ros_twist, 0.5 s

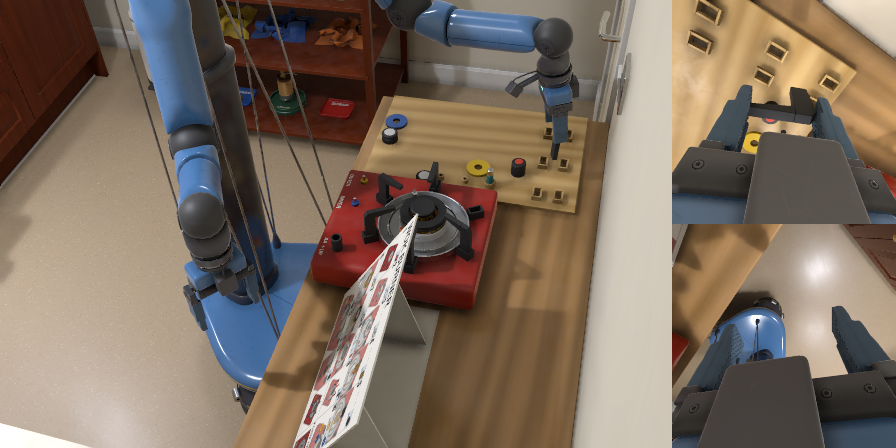R 402 -486 146, 4 -4 -100, -34 -94 2, 94. L 666 273 142, 12 7 -99, 63 -78 2, 63. Base. Camera 1166 -1031 1259, -46 52 -71, 80 60 -8

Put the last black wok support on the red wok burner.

right_twist: {linear: {x: 0.000, y: 0.000, z: 0.000}, angular: {x: 0.00, y: 0.00, z: 0.00}}
right_gripper: {position: 0.094}
left_twist: {linear: {x: -0.055, y: -0.266, z: 0.073}, angular: {x: -0.03, y: 0.08, z: 1.72}}
left_gripper: {position: 0.054}
cmd_vel: {linear: {x: 0.000, y: 0.000}, angular: {z: 0.000}}
